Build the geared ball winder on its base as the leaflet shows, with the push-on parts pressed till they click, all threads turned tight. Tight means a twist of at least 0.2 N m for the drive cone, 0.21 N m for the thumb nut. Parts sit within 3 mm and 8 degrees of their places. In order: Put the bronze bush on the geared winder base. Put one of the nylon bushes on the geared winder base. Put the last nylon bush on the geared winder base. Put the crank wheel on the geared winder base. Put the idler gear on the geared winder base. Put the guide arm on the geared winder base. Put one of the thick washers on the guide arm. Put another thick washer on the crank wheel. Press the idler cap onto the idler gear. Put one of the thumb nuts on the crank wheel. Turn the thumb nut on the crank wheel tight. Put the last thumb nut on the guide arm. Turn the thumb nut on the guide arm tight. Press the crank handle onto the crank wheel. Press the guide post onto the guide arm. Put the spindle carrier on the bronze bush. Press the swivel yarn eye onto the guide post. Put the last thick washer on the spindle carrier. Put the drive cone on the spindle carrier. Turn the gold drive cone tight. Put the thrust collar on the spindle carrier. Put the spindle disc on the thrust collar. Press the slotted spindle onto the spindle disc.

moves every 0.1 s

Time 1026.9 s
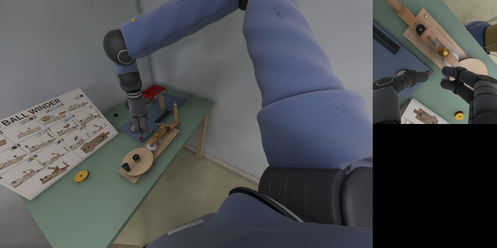C545 R446612362500600499509499400025t500476658i515523660m485523660e548490385

R459511511500534499500
R465522509501531500500e466521507
R478531505501519501500e476524508
R489535502e486525509
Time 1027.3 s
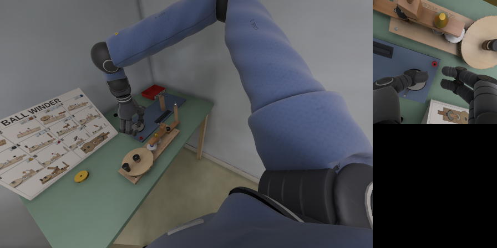C545 R434623365501600499473499404025t500476658i515523660m485523660e534498388

R497532499e492523508
R500526498
R501518498
R500512498
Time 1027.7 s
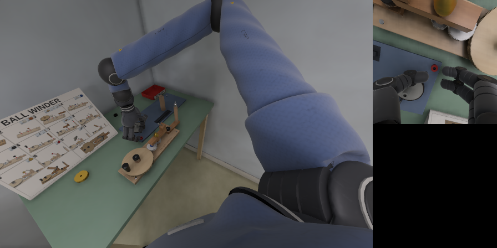C545 R434633365500600499474499404025t500476658i515523660m485523660e531505390

R500505499
hold
hold
hold
hold
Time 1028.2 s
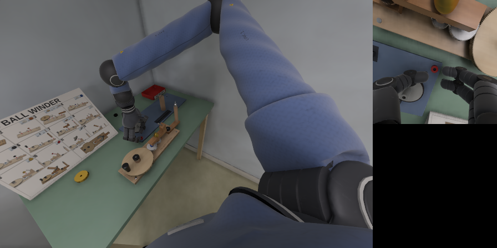C545 R434634365500600500474500403025t500476658i515523660m485523660e531507391

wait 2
R499505499t500505501i500495500m500496501
R498511499
R498512499t500504500m500495500
R499509499t500503498i500497499m500497499
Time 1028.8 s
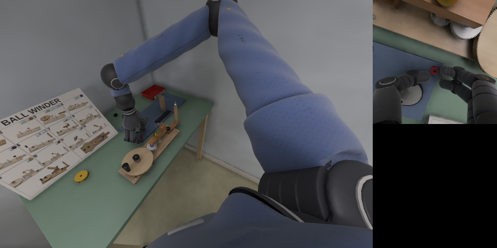C545 R433638365500600499474499403017t500480659i515519660m485520660e529509392

R500505499t500500499i500499500m500499500
Rt500501499i500497499m500497499
Rt500499501i500500501m500499500
Ri500501500
Rt500503500i500496500m500497500
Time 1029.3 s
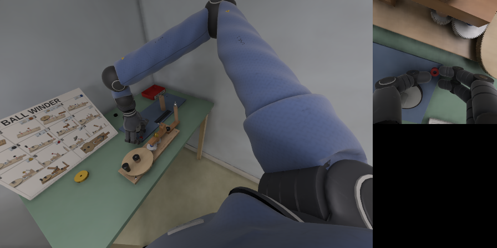C545 R433639365500600500474500403014t500481658i515518660m485517660e529510392

Rt500505500i500495500m500496500
Rm500495500
Rt500499500i500500499m500495500
Ri500500499m500495501
